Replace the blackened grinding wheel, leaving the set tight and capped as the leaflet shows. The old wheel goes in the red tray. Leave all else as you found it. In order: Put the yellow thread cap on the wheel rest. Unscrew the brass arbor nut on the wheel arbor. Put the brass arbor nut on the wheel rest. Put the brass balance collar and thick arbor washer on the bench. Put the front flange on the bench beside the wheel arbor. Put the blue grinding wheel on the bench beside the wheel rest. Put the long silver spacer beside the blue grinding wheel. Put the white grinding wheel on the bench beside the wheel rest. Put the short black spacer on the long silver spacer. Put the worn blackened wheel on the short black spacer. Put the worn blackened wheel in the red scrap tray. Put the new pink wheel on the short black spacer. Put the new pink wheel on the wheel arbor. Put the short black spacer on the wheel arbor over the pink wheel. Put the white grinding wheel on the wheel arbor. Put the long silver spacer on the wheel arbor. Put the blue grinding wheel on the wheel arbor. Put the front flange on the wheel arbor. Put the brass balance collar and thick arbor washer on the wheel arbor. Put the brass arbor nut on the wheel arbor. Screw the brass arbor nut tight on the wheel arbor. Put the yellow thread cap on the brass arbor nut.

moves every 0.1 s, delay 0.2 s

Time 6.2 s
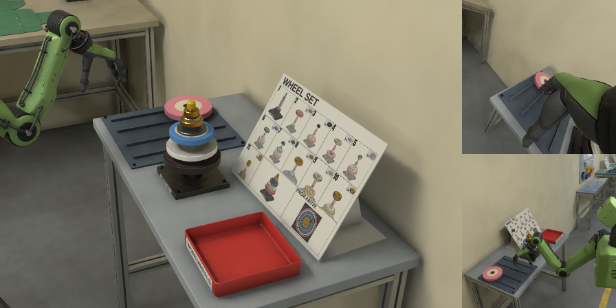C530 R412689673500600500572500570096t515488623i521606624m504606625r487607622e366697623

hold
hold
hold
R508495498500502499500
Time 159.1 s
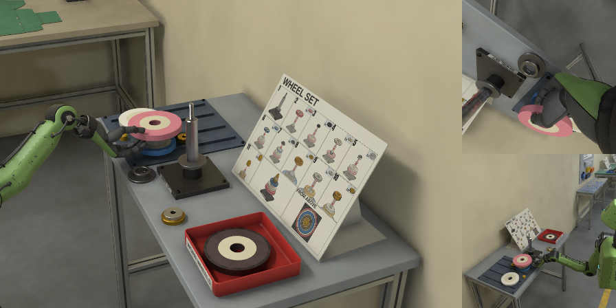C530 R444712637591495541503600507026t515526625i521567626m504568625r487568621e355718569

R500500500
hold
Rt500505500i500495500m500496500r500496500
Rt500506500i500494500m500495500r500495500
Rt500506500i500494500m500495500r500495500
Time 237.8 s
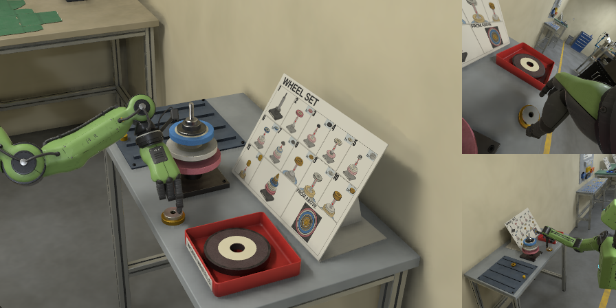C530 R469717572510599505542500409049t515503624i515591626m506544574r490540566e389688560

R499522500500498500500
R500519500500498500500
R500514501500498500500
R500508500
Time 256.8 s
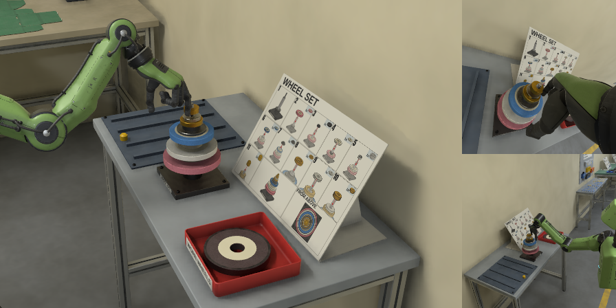C530 R464679615500600500598500482051t515503624i511593624m506544574r490540566e396679585

R519502520500493501500i504504500
R522502507i503509500
R519501490500501500500i501511500
R512500481500505499500i500512499
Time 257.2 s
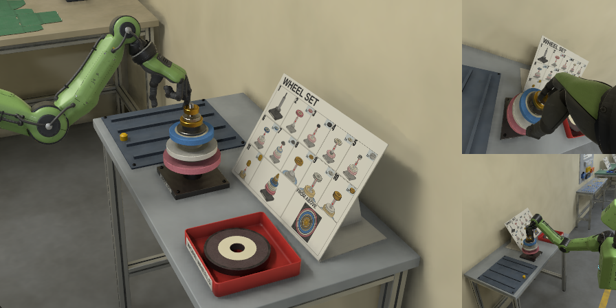C530 R467679623500600500600500492045t515503624i517581626m506544574r490540566e396678590

R502500476500508500500i497511499
R492500475500509500500i494504499
R483499483500507500500i494496500
R479499497i496491501
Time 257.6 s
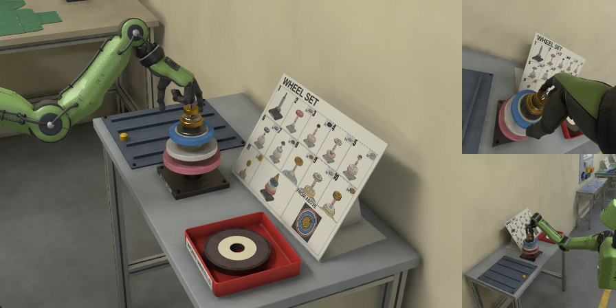C530 R471680617500600500599500485055t515503624i520601624m506544574r490540566e397676588

R483499512500498500500i498492501
R491500519500494500500i500492501
R500500523500491500500i503492501
R510501527500490500500i504495501
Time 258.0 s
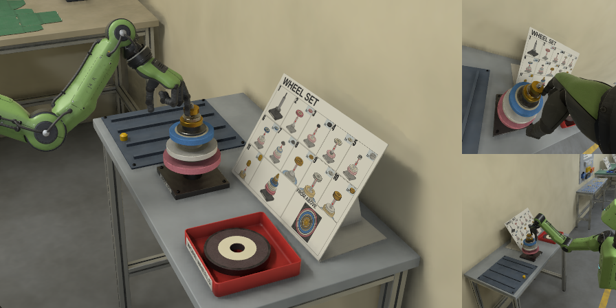C530 R464679615500600500598500482051t515503624i511594625m506544574r490540566e396679585

R518502522500492501500
R522503508i503510500
R520501491500501500500i501511499
R513500480500506500500i500512499
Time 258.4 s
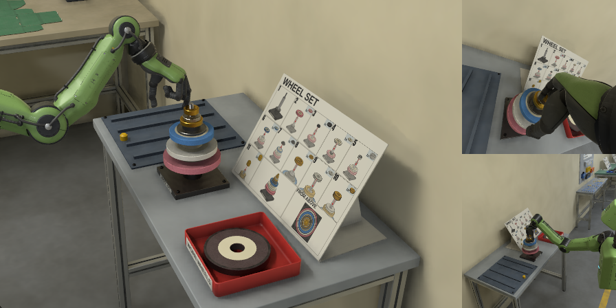C530 R467680623500600500600500492045t515503624i516581626m506544574r490540566e396678590

R502499475500509500500i499511499
R492499475500509500500i496504499
R483499483500507500500
R480499496500503500500i496491502
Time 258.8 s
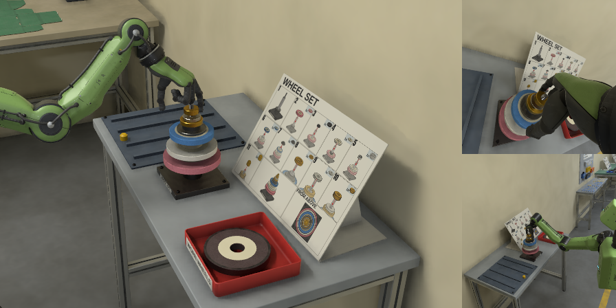C530 R471680617500600500599500485055t515503624i520601624m506544574r490540566e397676588

R483499511500497500500i496490502
R490501520500493500500i498490502
R500501524500491500500i502490501
R509502527500490500500i503492501
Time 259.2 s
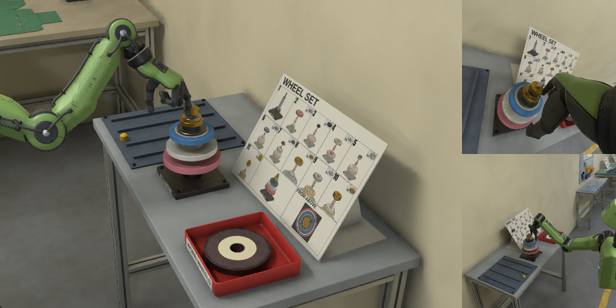C530 R464679615500600500598500482052t515503624i511596624m506544574r490540566e396679585

R518503524500492501500i503500500
R523503511i502508500
R520501492500501500500i501511500
R513500480500506500500i500513500
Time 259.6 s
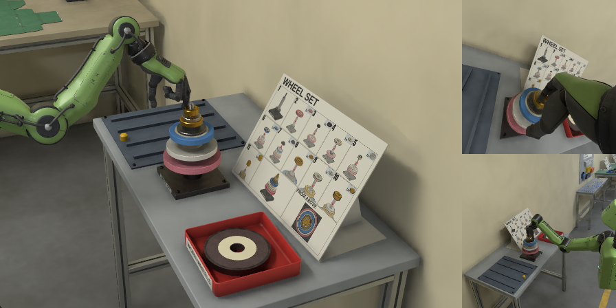C530 R467680623500600500600500492044t515503624i515579626m506544574r490540566e396678590

R502500475500509500500i498513499
R494500473500510500500i496509499
R485499480500507500500i495498500
R479498494i496491501
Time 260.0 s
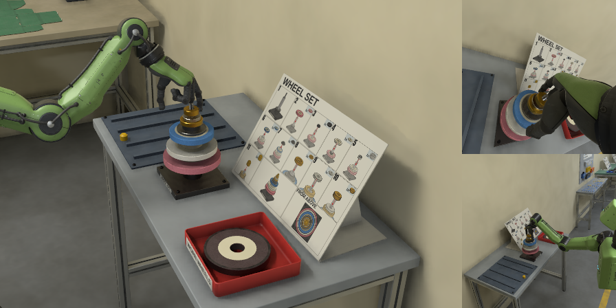C530 R471680618500600500599500485055t515503624i520601624m506544574r490540566e397676589

R482499511500498500500i496491501
R490501520500494500500i498491501
R501501522500491500500i500493501
R509501526500490500500i503492501
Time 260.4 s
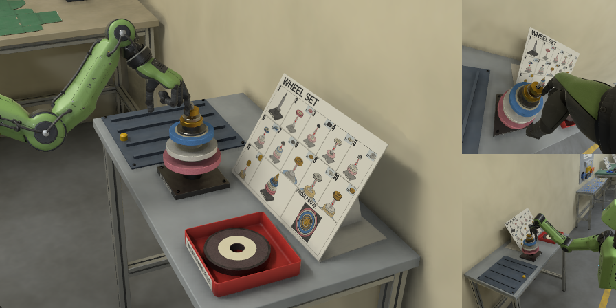C530 R464680615500600500598500482052t515503624i511596624m506544574r490540566e396679585

R517503526500491501500i503497500
R523504516i502508500
R521502495500501500500i502512500
R513499479500505500500i501511500
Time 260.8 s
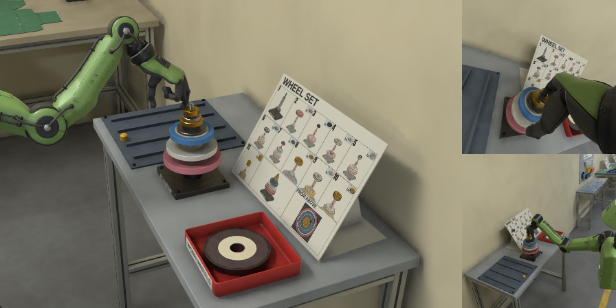C530 R467680622500600500600500491044t515503624i515578625m506544574r490540566e396678590

R502498474500508500500i498512499
R493498475500509500500i497505499
R484499484500507500500i496496500
R480499496i497491501
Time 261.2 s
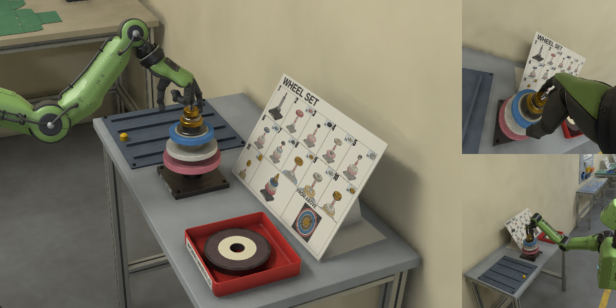C530 R471680617500600500599500485055t515503624i519601624m506544574r490540566e397676588

R483500510500498500500i497490502
R490500520500493500500i499490502
R500501524500491500500i502491502
R509501527500490500500i503493501
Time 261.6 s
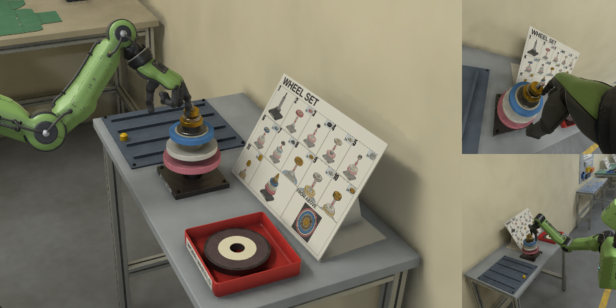C530 R464680615500600500598500482052t515503624i511595624m506544574r490540566e396679585

R518502522500492500500i503501500
R522501509500496500500i503508500
R520500491500502500500i502511500
R514499481500505500500i500511499
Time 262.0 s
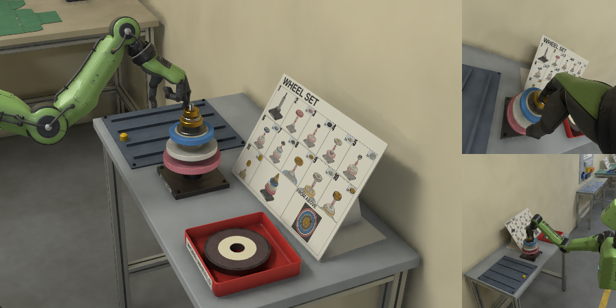C530 R467680623500600500600500492045t515503624i515581626m506544574r490540566e396678590

R512499481i499512499
R511499486i496507499
R506499491
R502500497i497498500
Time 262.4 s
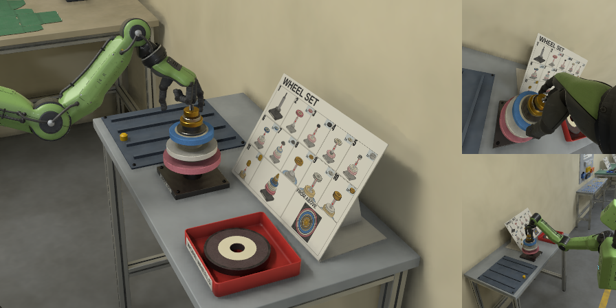C530 R473680618500600500599500488052t515503624i519594625m506544574r490540566e398675589

R500500502i498496500
Ri499496500
R500500500t500506500i500495500
R501500500498497500500i500494500
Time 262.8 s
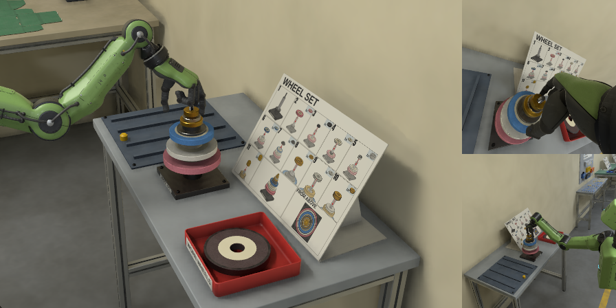C530 R474680617500600500599500488050t515503624i515592625m506544574r490540566e398674588

R502500501496493500500t500506500i500499500
R504499502493488500500t500505500
R505499502490484500500i500495500m500500499
R505500502489483499500t501508500i501488500m500500497r500501498
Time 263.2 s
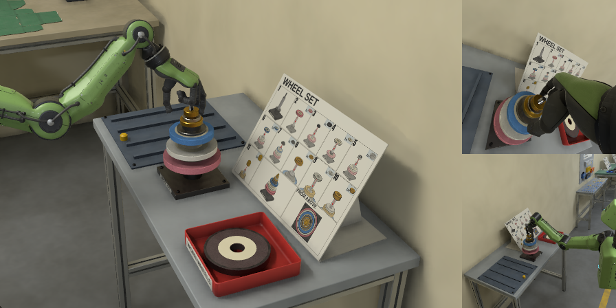C530 R475680617500600496600500494043t515509624i515589625m506544574r490540566e398674589

R505501502489483499500t501512500i501484500r500500497
R505500502489483498500t500499500i500499500m500500501r500500501
R504499502490484497500t500496500i500502500
R503500502492487497500i499504500
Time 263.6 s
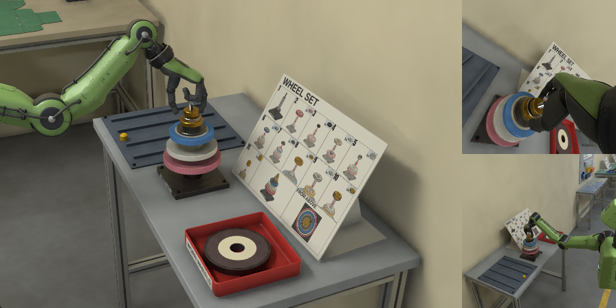C530 R477680617503598481598500519028t516518624i516578625m506544572r490540564e398672590

R502500501494491498500t500498500
R501501500497495499500
hold
R500500500
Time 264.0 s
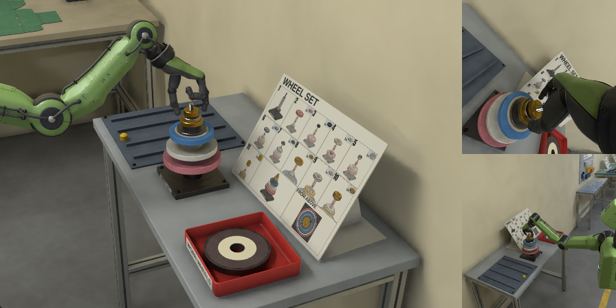C530 R479680617511595472594500535035t515513624i515582625m506544574r490540566e398673591

R500499501500500500500
hold
Rt500505500i501496500
Rt500513500i501488500
Ri500488500
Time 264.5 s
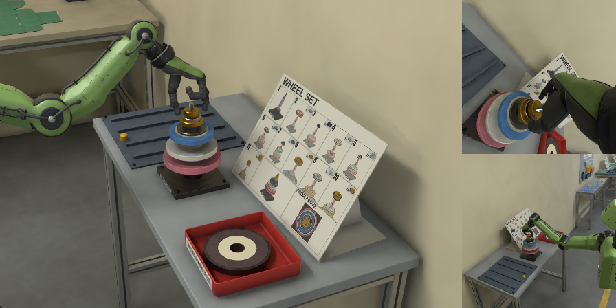C530 R479680617511595471594500535035t515512624i515581625m506544574r490540566e398673591

Rt500511500i500488500
Rt500497500i500491500
Rt501515496i502484496m500500499r500500499
Rt503533488i505468487m500500497r500500497
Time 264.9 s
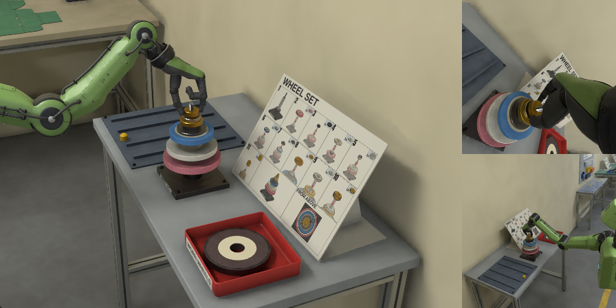C530 R479680617511595471594500535020t515522625i515571626m506544574r490540566e398673591

Rt505546479i508458477
Ri507459478m500500497r500500497
Rt505545479i506457477m500500497r500500497
Rm500500497
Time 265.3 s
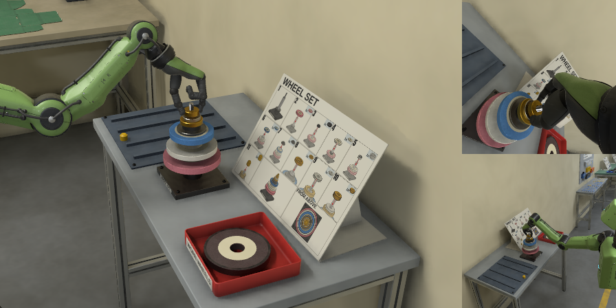C530 R479680617511595471594500535018t516523624i516568625m506544571r490540563e398673591

R501499499503504501500m500500497r500500497
R501499499506508502500
R501499498509513502500m500500497r500501497
R501499497511516502500
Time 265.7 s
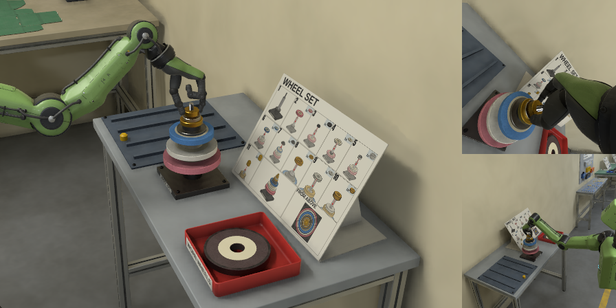C530 R479680617509596473595500532017t515524624i515569625m507544568r490540560e398673591

R501499497512518502500m500500497r500501498
R501499496512519502500
R501499496512519501500t509544479m500501498r500501498
R500500496512519500500
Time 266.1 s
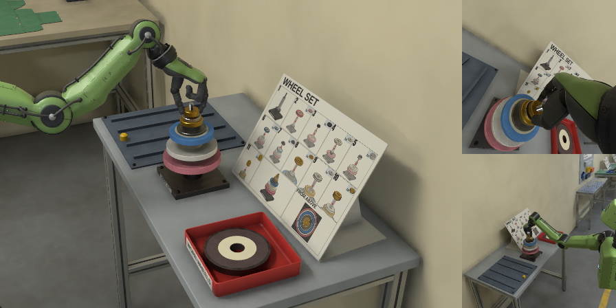C530 R479680617502599487600499510017t512524624i516569625m507544564r490541557e399671591

R500500495512520499500
R499500495512520498500
R499500496512519497500
R499500496512519497500t512544479r500501500
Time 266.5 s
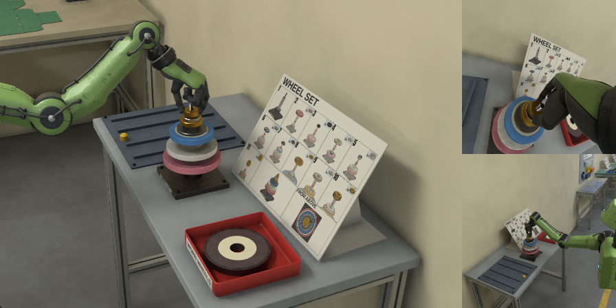C530 R479680617501600505598500482017t511525624i516569625m507545563r490542556e399671589

R498500495512519496500
R498501495513519494500
R497501495513518493500t515544479
R497501496512516493500
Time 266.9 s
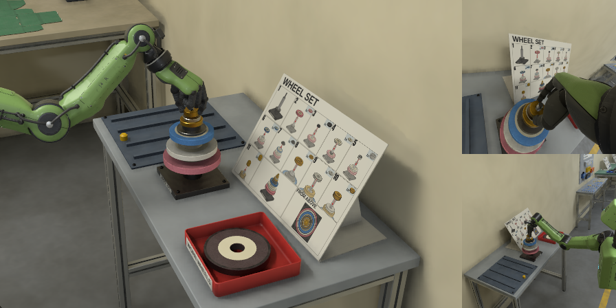C530 R479680617510597521590500457017t509525623i517569625m507545563r490543556e398674586

R497502496510513493500
R498502496508509494500
R498501497504505497500
Rt516544479
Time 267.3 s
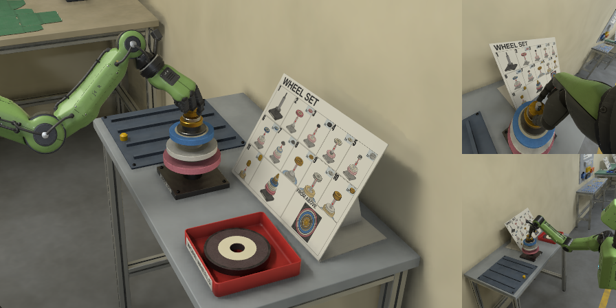C530 R478680616525591533580500440017t510525623i517569625m507545563r490543556e396680582

hold
R499501497500501500500
Rt512534487i504465486
Rt504513497i501487497
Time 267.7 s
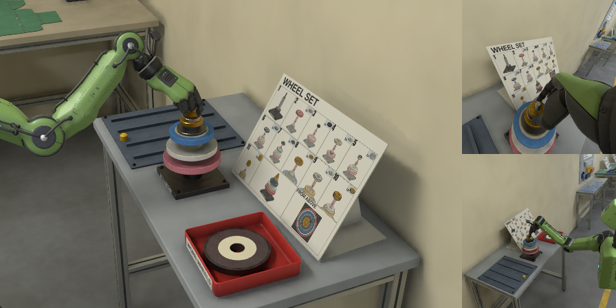C530 R478680616527590534579500438017t512525624i517569625m507545563r490543556e395681581

Rt499500500i500501500
Rt499498500i500502500
Rt500497500i500503500
R500500499t500497500i500504500
Rt502487500i499512500m500499505r500498504
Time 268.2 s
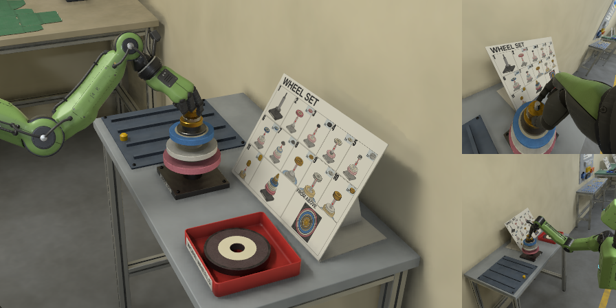C530 R478680616527590534578500438021t511523624i517571626m507545563r490543556e395681581

Rt503489500i499509500m500500506r500499505
Rt503493500i499505500m500500506r500499505
Rt502499500m500500506r500499506
Ri499499500m500499505r500499505
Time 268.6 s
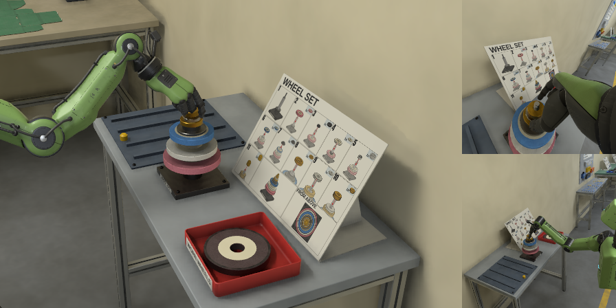C530 R478681615527590534578500437035t513512624i516581626m507544567r490542559e395681581

R500499501497497502500r500499504
R501499501494493504500
R502499502490489506500m500500501
R502499502488486507500
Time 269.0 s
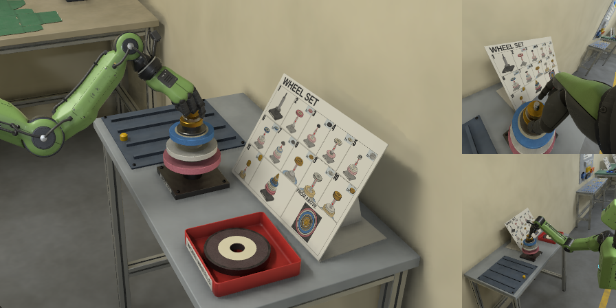C530 R478680615526591533579500439036t515511624i515581626m507544573r490541565e395681581

R502499502487484507500
R502499502487483507500t500501501
R502499503488482505500
R501499503488481504500t500501500
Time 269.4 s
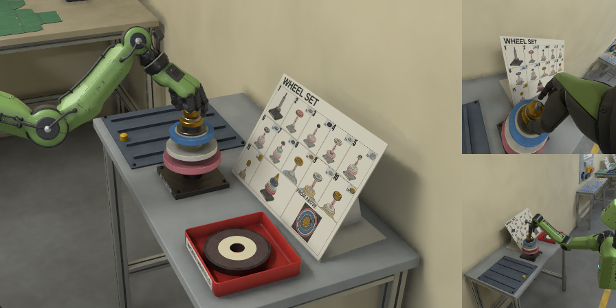C530 R479680616512597522589500455036t515511624i515581626m506544574r490540566e398676585

R500499503488481503500
R500499503488481502500
R500500503488481501500
R501499503488481500500
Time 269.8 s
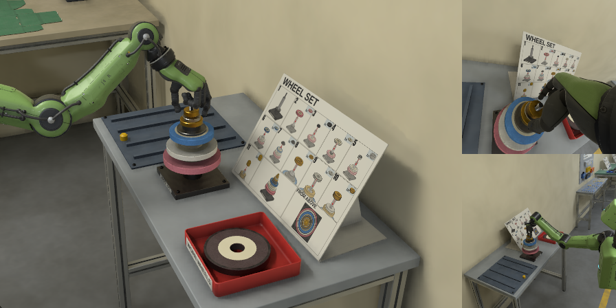C530 R479680616501600506598500480035t515513624i515581626m506544574r490540566e399672588

R500500502488481500500
R499500502488482499500
R499500503488482498500
R499500503488482497500
